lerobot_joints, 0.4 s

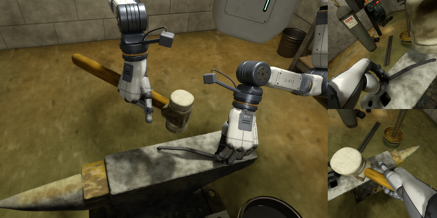R joints 53 40 -52 96 64 -86 59, 457 -114 102, -40 35 -85, 88 -10 -46, 0, tips 64 97 78, 21 32 76, 5 29 63, -12 29 57, -27 33 62. L joints 21 21 -42 109 -1 -90 73, 453 90 22, 6 -15 -99, -90 -44 1, 6, tips 14 -35 125, 24 -56 124, 7 -57 125, -10 -40 66, -21 -39 60. Torso joints 484. Camera 850 93 539, -64 -29 -71, -47 88 6
{"right_j1.pos": 53.2, "right_j2.pos": 40.2, "right_j3.pos": -51.9, "right_j4.pos": 96.1, "right_j5.pos": 64.1, "right_j6.pos": -85.9, "right_j7.pos": 59.3, "right_grip.pos": 0, "right_thumb_x.pos": 64.0, "right_thumb_y.pos": 96.7, "right_thumb_z.pos": 78.2, "right_index_x.pos": 21.2, "right_index_y.pos": 31.8, "right_index_z.pos": 76.1, "right_middle_x.pos": 5.0, "right_middle_y.pos": 29.4, "right_middle_z.pos": 63.2, "right_ring_x.pos": -11.5, "right_ring_y.pos": 29.2, "right_ring_z.pos": 56.5, "right_little_x.pos": -27.0, "right_little_y.pos": 33.0, "right_little_z.pos": 61.8, "left_j1.pos": 21.4, "left_j2.pos": 21.1, "left_j3.pos": -42.4, "left_j4.pos": 109.2, "left_j5.pos": -1.1, "left_j6.pos": -89.7, "left_j7.pos": 72.7, "left_grip.pos": 6, "left_thumb_x.pos": 13.9, "left_thumb_y.pos": -35.5, "left_thumb_z.pos": 124.6, "left_index_x.pos": 23.6, "left_index_y.pos": -55.8, "left_index_z.pos": 124.4, "left_middle_x.pos": 6.6, "left_middle_y.pos": -56.8, "left_middle_z.pos": 125.0, "left_ring_x.pos": -9.6, "left_ring_y.pos": -39.8, "left_ring_z.pos": 66.2, "left_little_x.pos": -21.0, "left_little_y.pos": -39.3, "left_little_z.pos": 59.7, "t1.pos": 484.4}

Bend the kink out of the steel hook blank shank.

{"right_j1.pos": 52.6, "right_j2.pos": 41.1, "right_j3.pos": -50.8, "right_j4.pos": 96.8, "right_j5.pos": 65.1, "right_j6.pos": -84.5, "right_j7.pos": 58.8, "right_grip.pos": 0, "right_thumb_x.pos": 64.5, "right_thumb_y.pos": 95.9, "right_thumb_z.pos": 79.3, "right_index_x.pos": 21.6, "right_index_y.pos": 30.7, "right_index_z.pos": 66.2, "right_middle_x.pos": 5.6, "right_middle_y.pos": 33.5, "right_middle_z.pos": 57.2, "right_ring_x.pos": -11.6, "right_ring_y.pos": 32.4, "right_ring_z.pos": 51.5, "right_little_x.pos": -27.1, "right_little_y.pos": 33.7, "right_little_z.pos": 58.7, "left_j1.pos": 20.9, "left_j2.pos": 16.3, "left_j3.pos": -45.9, "left_j4.pos": 106.5, "left_j5.pos": -8.1, "left_j6.pos": -91.8, "left_j7.pos": 77.2, "left_grip.pos": 3, "left_thumb_x.pos": 16.9, "left_thumb_y.pos": -39.5, "left_thumb_z.pos": 123.9, "left_index_x.pos": 24.2, "left_index_y.pos": -58.0, "left_index_z.pos": 125.1, "left_middle_x.pos": 5.8, "left_middle_y.pos": -56.7, "left_middle_z.pos": 125.2, "left_ring_x.pos": -9.7, "left_ring_y.pos": -39.9, "left_ring_z.pos": 66.2, "left_little_x.pos": -21.2, "left_little_y.pos": -39.4, "left_little_z.pos": 59.9, "t1.pos": 484.3}
